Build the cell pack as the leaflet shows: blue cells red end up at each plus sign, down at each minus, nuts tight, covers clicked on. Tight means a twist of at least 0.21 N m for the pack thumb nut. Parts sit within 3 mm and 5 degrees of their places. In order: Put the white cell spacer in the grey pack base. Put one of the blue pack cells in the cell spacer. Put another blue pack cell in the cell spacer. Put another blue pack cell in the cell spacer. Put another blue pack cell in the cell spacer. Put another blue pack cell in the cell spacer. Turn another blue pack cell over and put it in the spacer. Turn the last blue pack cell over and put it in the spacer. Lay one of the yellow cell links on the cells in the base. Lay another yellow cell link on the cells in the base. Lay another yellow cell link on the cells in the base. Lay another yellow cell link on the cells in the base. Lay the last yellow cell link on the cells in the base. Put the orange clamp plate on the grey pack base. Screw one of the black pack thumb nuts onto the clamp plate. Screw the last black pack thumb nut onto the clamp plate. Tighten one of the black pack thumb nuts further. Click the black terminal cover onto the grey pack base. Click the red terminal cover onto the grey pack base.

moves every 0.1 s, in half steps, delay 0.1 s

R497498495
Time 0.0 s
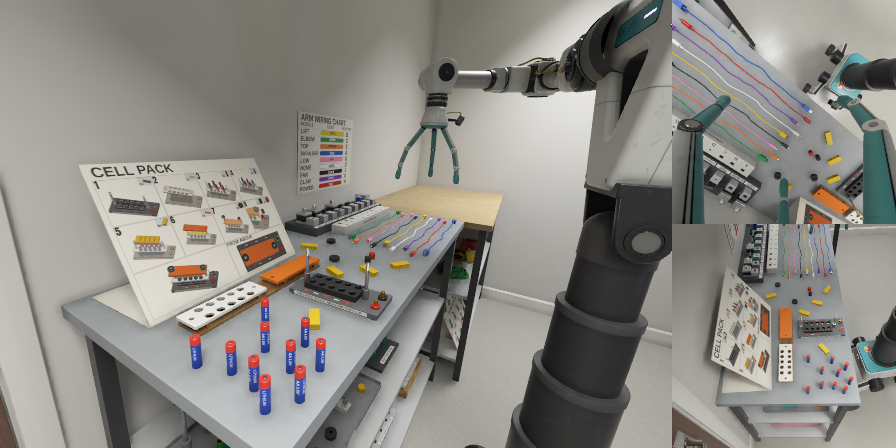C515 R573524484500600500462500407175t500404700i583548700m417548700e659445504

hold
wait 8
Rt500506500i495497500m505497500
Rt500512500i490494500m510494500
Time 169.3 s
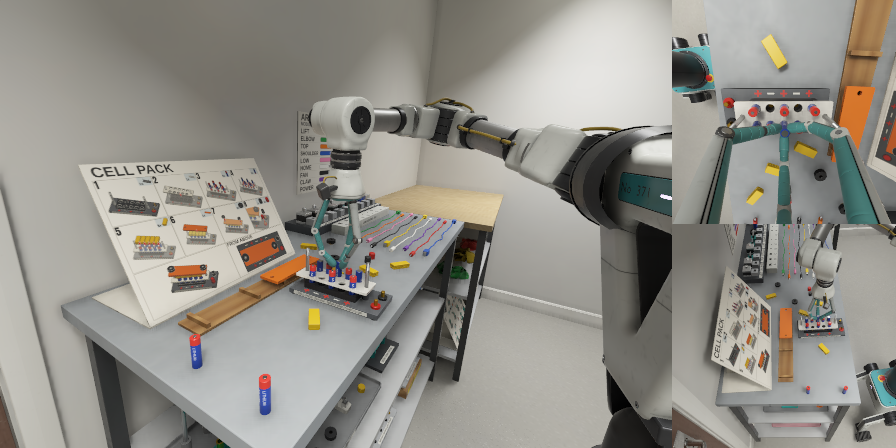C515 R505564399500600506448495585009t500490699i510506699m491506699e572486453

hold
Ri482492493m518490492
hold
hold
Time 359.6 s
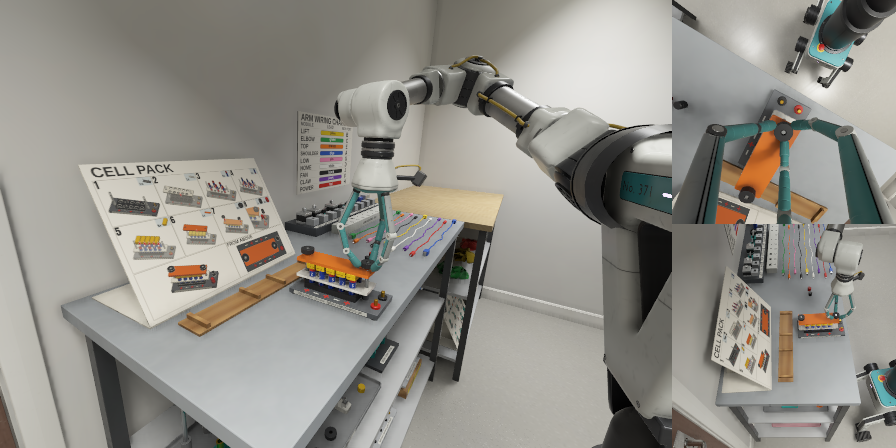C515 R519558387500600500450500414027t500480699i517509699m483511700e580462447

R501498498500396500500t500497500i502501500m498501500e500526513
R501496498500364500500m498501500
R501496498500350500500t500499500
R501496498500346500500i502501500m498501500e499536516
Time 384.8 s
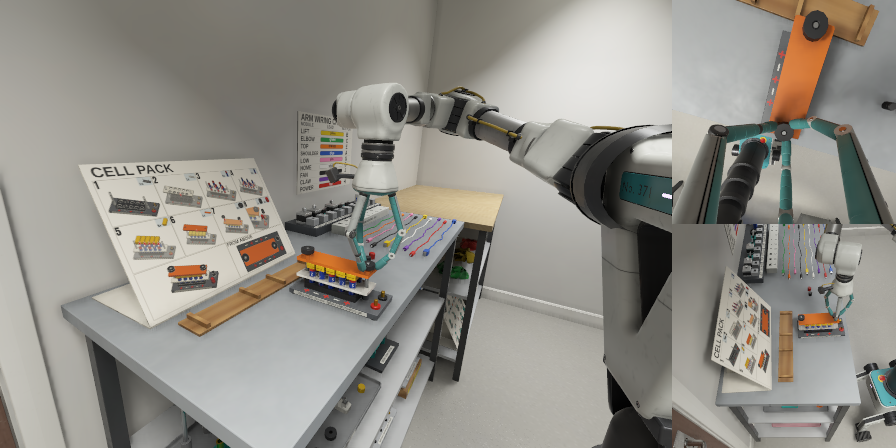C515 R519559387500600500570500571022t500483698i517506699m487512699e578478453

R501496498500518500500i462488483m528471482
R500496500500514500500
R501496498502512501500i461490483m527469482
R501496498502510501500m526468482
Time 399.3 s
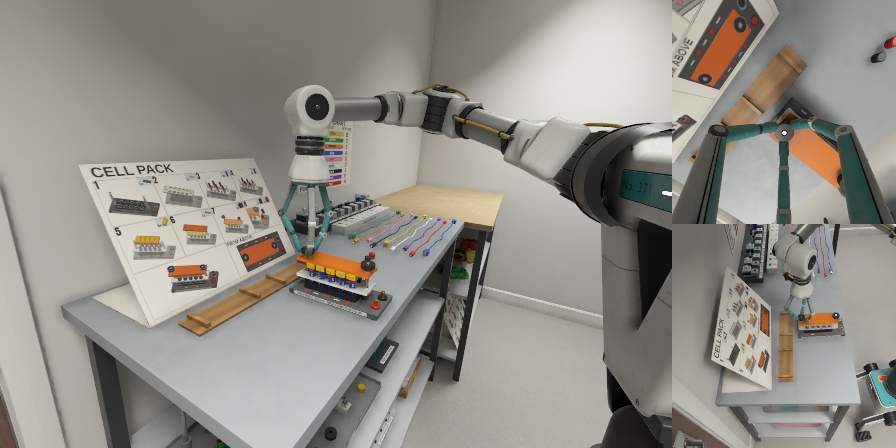C515 R487558405500600500594500466022t500483698i516507699m485509699e565478448

R503496499500526500500
R503496497500528500500t501525490
R503496497500526500500t501525491i458492482
R501498496500496500500t501525491
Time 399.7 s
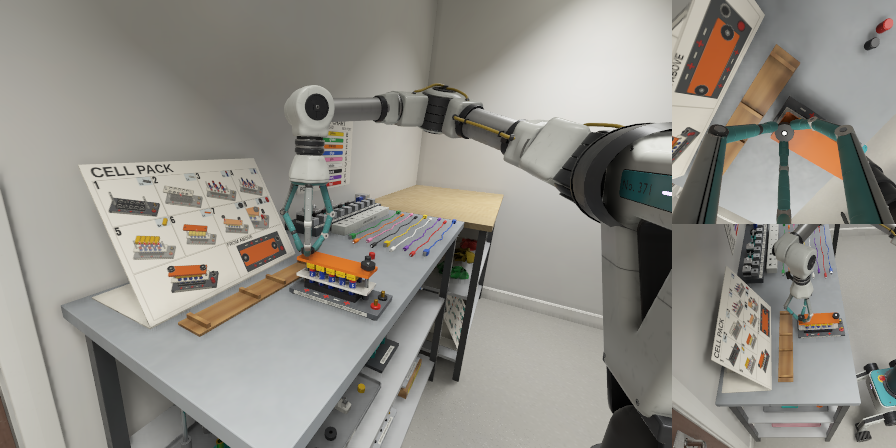C515 R487558405500600500589500455022t500483698i516507699m484509699e565478448

Rt501525491i458493482
Rt501525491m531475483
Rt501525491m531476483
Rt501524491i459491482m532477483
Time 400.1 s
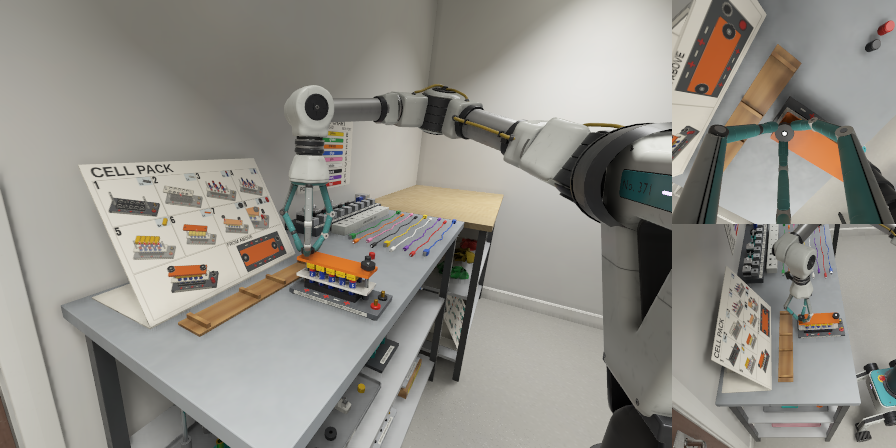C515 R487558405500600500591500459022t500484698i516509699m484508699e565478448

R503496497t501524491
R503496497500508500500t501524491
R503496497500514500500t501524491
R503498497500518500500t501524491m533478483
R503498497502520501500t501524491
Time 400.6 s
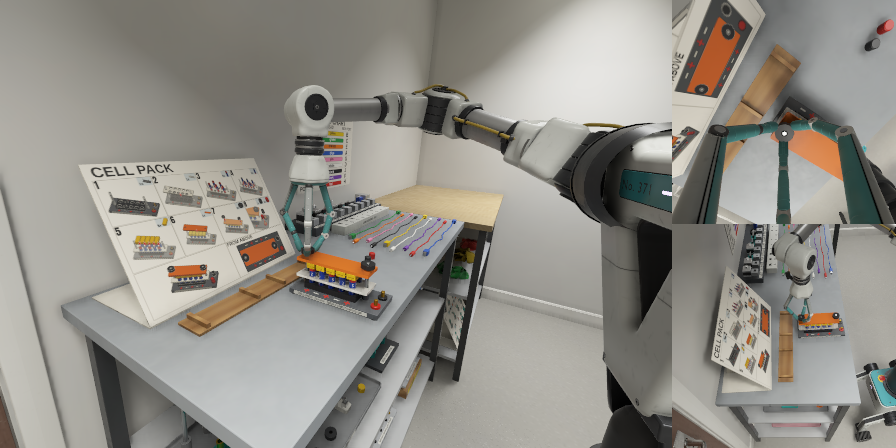C515 R487558405500600500590500456022t500484698i516509699m484509699e565478448

Rt501524491
Rt501524491
Rt501524491
R501498498500500500500t501524491
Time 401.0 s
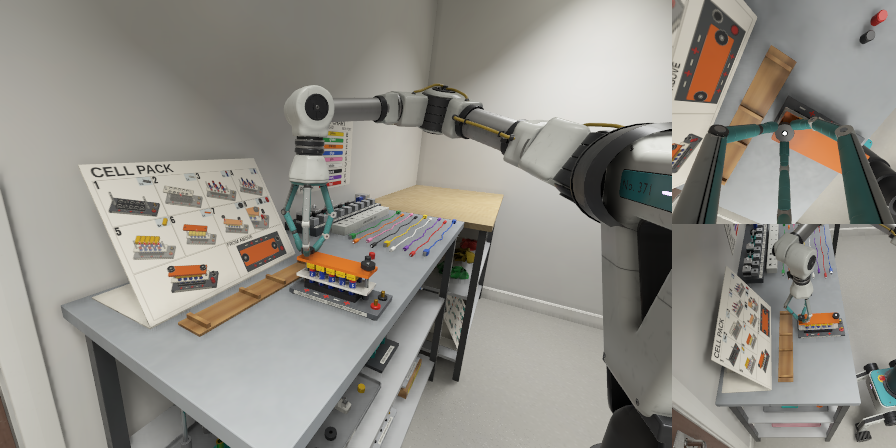C515 R487558405500600500587500450022t500484698i516508699m485510699e565478448

Rt502524491
Rt502524491
Rt502524492m532476483
R503498497t502523492
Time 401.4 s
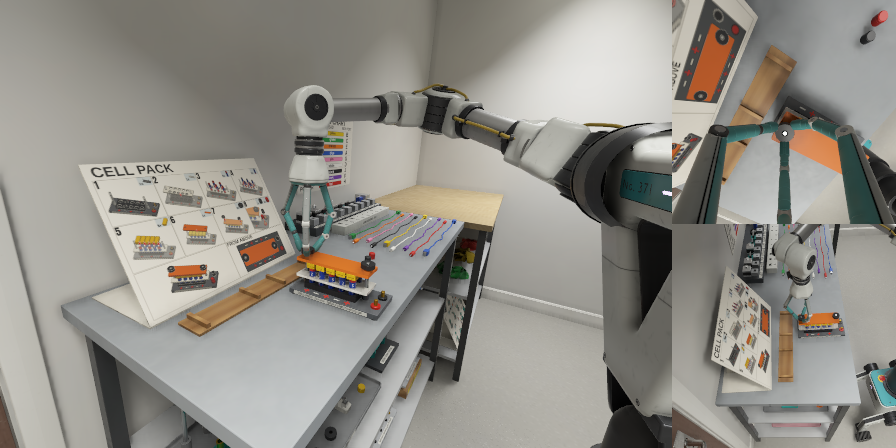C515 R487558405500600500587500451023t500483698i517508699m484510699e565478448

Rt501520493i463492485m527479486
Rt501508497i484497495m512491495
Rt500499500i500501500m500500501
Ri501501500m499500500
Rt500499500i501502500m498501500
Rt500499500i501502500
Rt500496500i503503500m496502500
Rt500494500i503503500m496502500
hold
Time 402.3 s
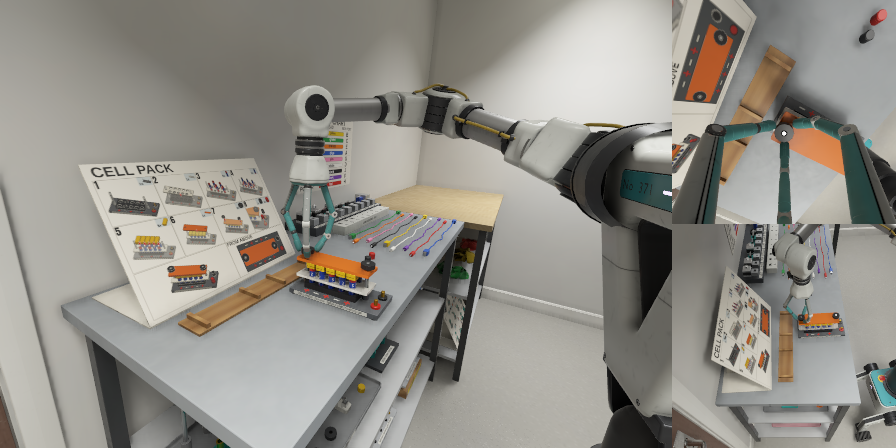C515 R488559405500600500587500450035t500477698i521511699m480513699e565478448

Rt500498501m498500500
Rt500499501
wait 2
R503478499i500501500
R509464505499502502500
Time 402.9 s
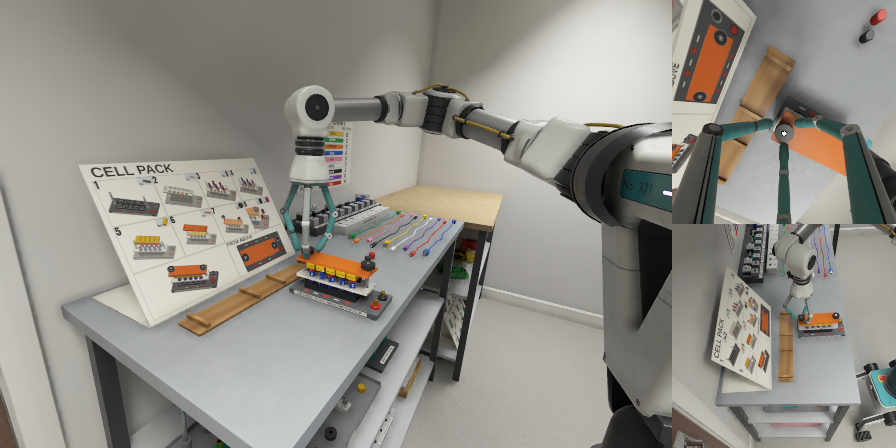C515 R488558405500600500587500450038t500474699i522512699m478513699e565478448

R530458526501510504500
R556466551500518506500
R583484578499528510500
R600500598498534512500
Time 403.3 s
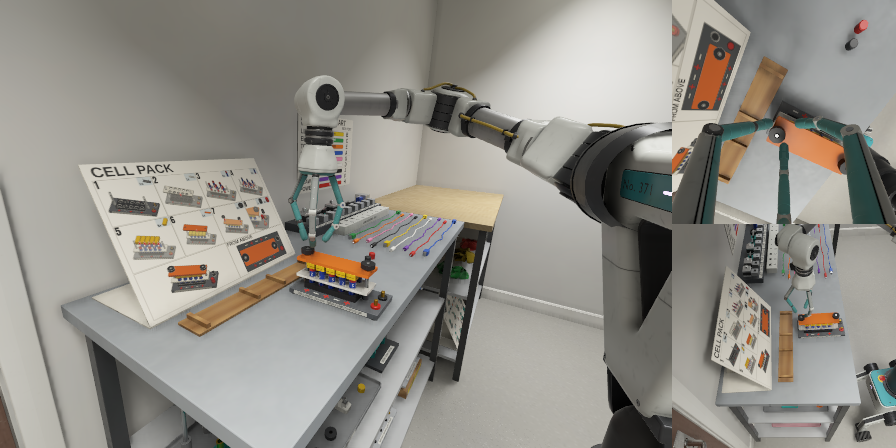C515 R494553411497600500583503444038t500474699i522513699m478513699e575478452

R610516605498538514500e664546553
R613526608500540515500
R612536606500538513500
R607544600498538512500
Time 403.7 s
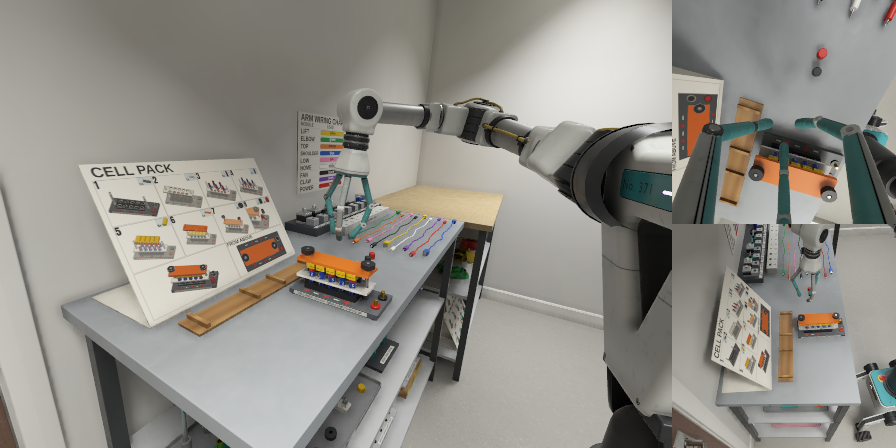C515 R511556429488599501568508427039t500474699i522513699m478513699e602486460

R598554591499534510500
R581558575499528510500
R556558549500518506500
R532552526501510503500
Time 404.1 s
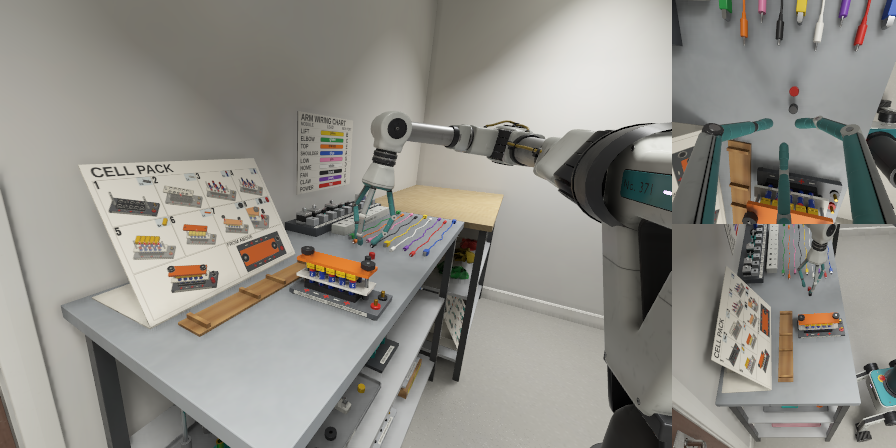C515 R525566443483598502555511417039t500474699i522513699m478513699e623499461

R512536508
hold
hold
hold
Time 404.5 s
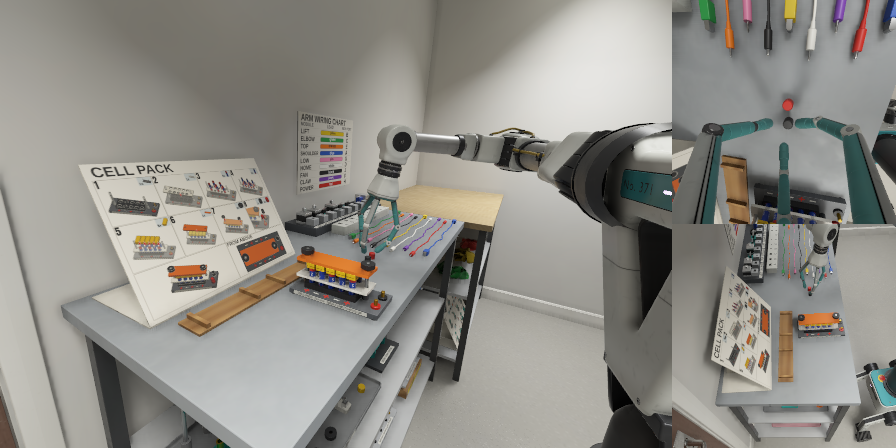C515 R526570444483598503553512416039t500474699i522513699m478513699e625501460

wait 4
R503512499t500505500i497498500m504498500
R503526497
R505538497500502500500i497498500
R505536497t500504499i495497499m505497499
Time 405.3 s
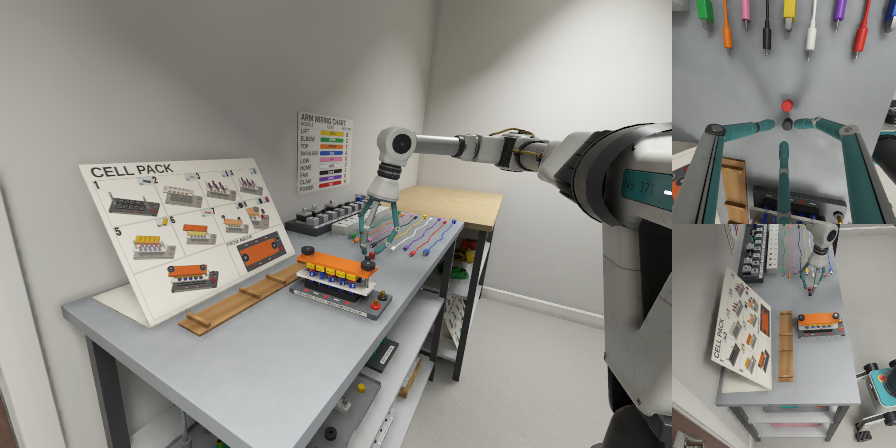C515 R526572444483599503553512416032t500478699i520512699m481511699e625501460

R505524497t500501500i499499500m501500500
R503512497t500499500
Rm498501501
hold
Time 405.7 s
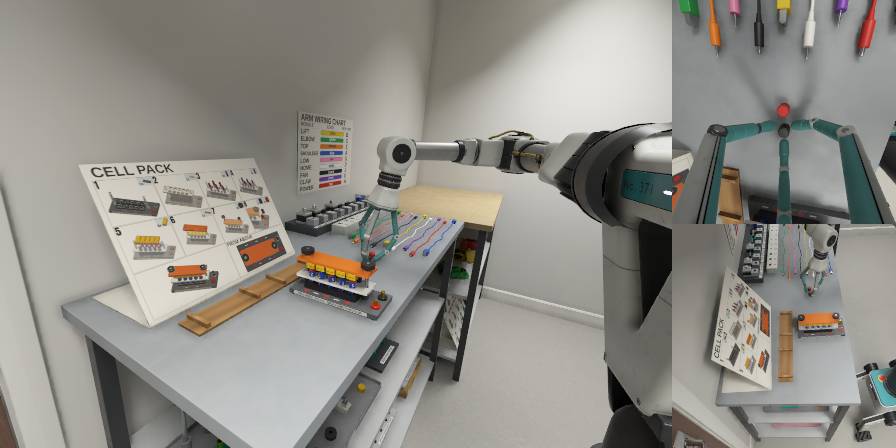C515 R527577444483599503552511416027t500480699i517510699m483510699e626502460

hold
Rt500502501i499499501m503498500
Rt500504501i497498501m505497500
Rt500505500i496498500
Rt500506500i495497500m505497500
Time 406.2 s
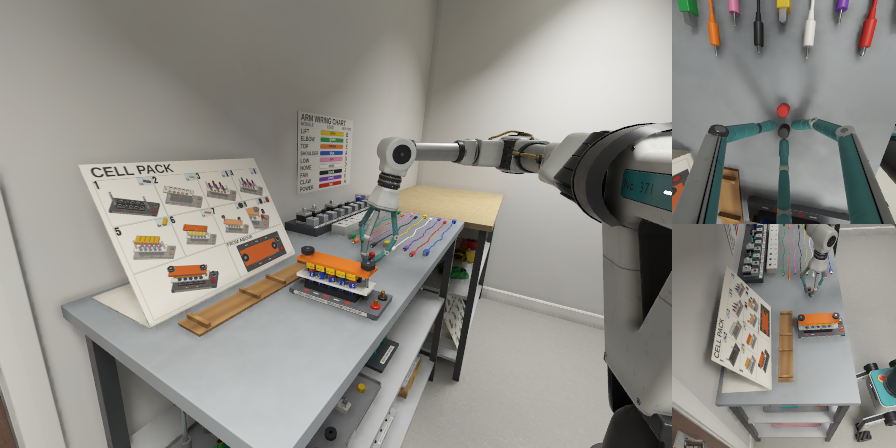C515 R527577444483598503552512416022t500482700i516509700m486508700e626502460

Rt500506500i495497500m505497500
Rt500506500i495497500m505497500
Rt500504498i496498498m504497498
Rt500507497i490495496m509494496
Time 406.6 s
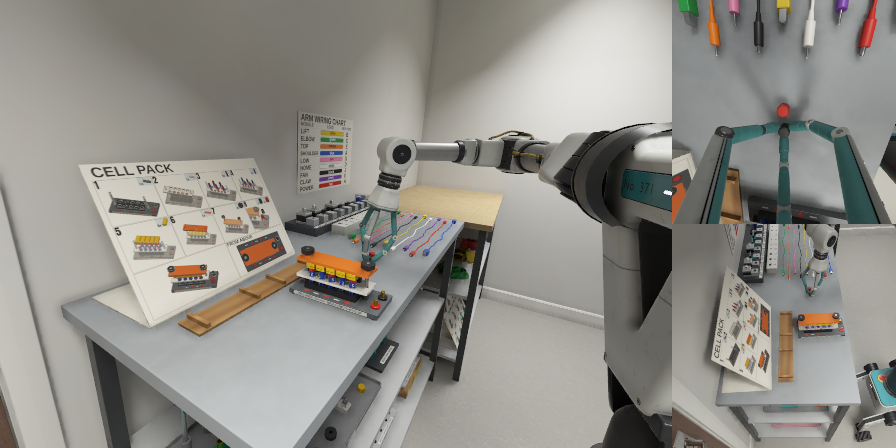C515 R527577444483598503552512416015t500487701i513507701m488507701e626502460

Rt500510496i487492494m513492494
hold
Rm513494495
Ri488493495
